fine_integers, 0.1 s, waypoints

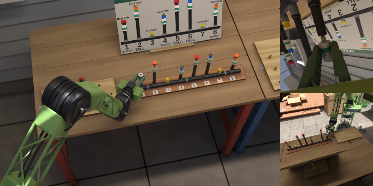R 1049 -264 123, 96 -16 -22, 16 99 0, 20. Base. Camera 92 -615 1736, 47 18 -87, 33 -94 -1
104929,-26375,12267,1418,17935,-1165,1966,0,0,0

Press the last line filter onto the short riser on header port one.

104936,-26388,10655,1416,17856,-1154,18,2,-4,3
